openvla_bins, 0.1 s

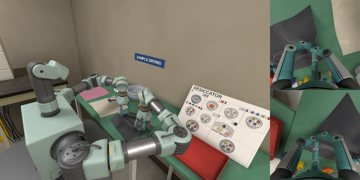R 52 246 824, -3 90 43, -66 -35 67, 4, tips 0 3 144, 10 6 140, -12 10 144. L -90 169 969, -3 90 44, -65 -35 67, 15, tips 0 -9 142, 15 -10 143, -16 -10 143. Base. Camera 616, 3 -90 -44

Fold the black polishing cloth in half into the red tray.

128 128 128 128 128 128 23 128 128 128 128 128 128 128 128 128 128 128 128 128 128 128 12 128 128 128 128 128 128 128 128 128 128 128 128
